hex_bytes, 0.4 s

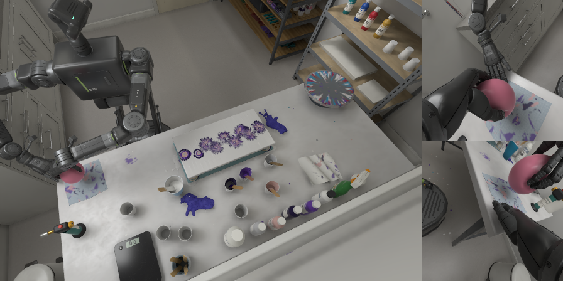R -852 1111 398, 3 100 -3, 94 -4 -33, 29, tips 56 104 74, 26 143 97, 5 154 101, -17 145 98, -40 123 85. L -691 986 351, 0 100 1, 100 0 -2, 72, tips 16 -1 124, 21 -88 126, 4 -89 125, -12 -86 122, -28 -85 109. Base. Camera 1097, 0 89 46, 100 0 0

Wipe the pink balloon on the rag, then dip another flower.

8038037FD800800800D9C8008008008008008008008008008008008008008008007F37BB82580480183B681800800800800800800800800800800800800800800800800800800
